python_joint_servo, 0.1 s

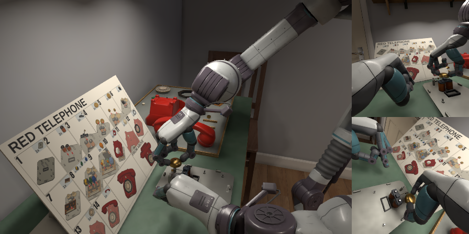R joints 51 28 -49 102 17 -78 49, 711 -66 39, -1 1 -100, 100 2 0, 17, tips 24 32 134, 26 82 136, 9 56 78. L joints 49 37 -46 79 125 -29 -56, 773 83 56, 14 -71 -69, -70 42 -57, 0, tips 30 -53 101, 26 -59 153, 8 -54 93. Torso joints 523. Base. Camera 924 523 503, -31 -84 -44, -94 34 1
right.servo_j([0.882, 0.491, -0.859, 1.789, 0.293, -1.366, 0.859])
right.gripper.move(0.017)
right.move_thumb(0.024, 0.032, 0.134)
right.move_index(0.026, 0.082, 0.136)
right.move_middle(0.009, 0.056, 0.078)
left.servo_j([0.855, 0.639, -0.804, 1.381, 2.186, -0.511, -0.974])
left.gripper.move(0.000)
left.move_thumb(0.030, -0.053, 0.101)
left.move_index(0.026, -0.059, 0.153)
left.move_middle(0.008, -0.054, 0.093)
torso.move(0.523)
base.move(0.000, 0.000, 0.000)

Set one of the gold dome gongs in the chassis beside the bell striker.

right.servo_j([0.886, 0.483, -0.868, 1.782, 0.272, -1.381, 0.864])
right.gripper.move(0.002)
right.move_thumb(0.025, 0.036, 0.131)
right.move_index(0.027, 0.076, 0.133)
left.move_thumb(0.030, -0.055, 0.100)
left.move_index(0.025, -0.061, 0.154)
